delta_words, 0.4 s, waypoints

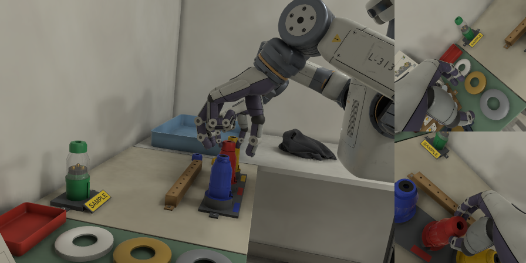R 118 238 960, 0 100 -1, -100 0 8, 35, tips 15 22 124, 24 71 126, 6 72 125, -10 43 56, -22 42 51. L 69 138 550, 0 100 0, 89 0 -45, 59, tips 15 -10 124, 24 -84 126, 6 -84 126, -10 -40 66, -21 -39 60. Camera 1171, 2 21 98, 100 -9 0

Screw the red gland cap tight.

R right 1 near 1 cw 32 close 14t501504500i499497500m500498500r500500500l500500500 L near 1 tipaway 0 open 1t500500500i500500500m500500500l500500500
